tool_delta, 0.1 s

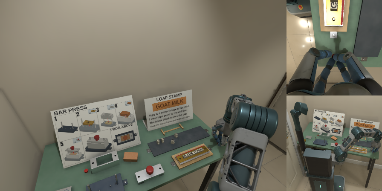R 451 655 543, 0 100 0, 38 0 93, 28, tips 0 -24 158, 9 0 157, 0 23 157, -9 0 157. Base. Camera 1475, 0 53 85, 100 0 0

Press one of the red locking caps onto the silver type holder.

R500499473500500500501t500500500i485500491m500500500r515500491 B500500500
